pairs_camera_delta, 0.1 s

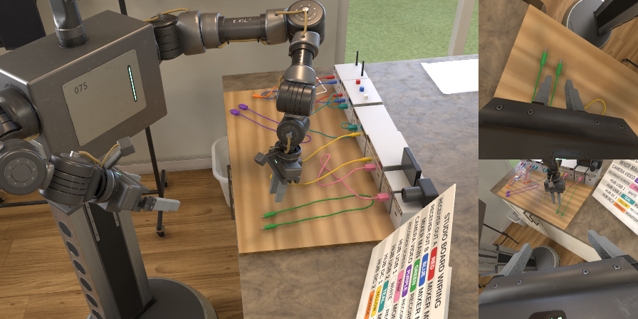R -171 64 1022, 55 16 82, 73 39 -56, 110. L 100 92 1395, -17 82 54, -34 -57 75, 27. Base. Camera 1028, -6 -79 -62

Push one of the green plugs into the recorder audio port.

R: position x=+0 y=+0 z=+0 | L: position x=-11 y=+16 z=+8 | base forward=+0 left=+0 turn_left=+0.0
